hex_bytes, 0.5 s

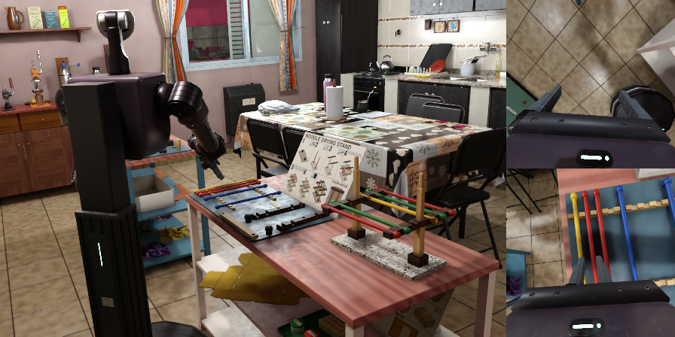R -190 644 2158, 43 88 22, 43 1 -90, 21. L -766 660 2096, -4 99 15, 93 8 -35, 110. Base. Camera 725, -1 27 96, 100 5 0

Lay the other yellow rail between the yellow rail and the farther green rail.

7426CE7DF81E859788CFF800800800800800800000800800800
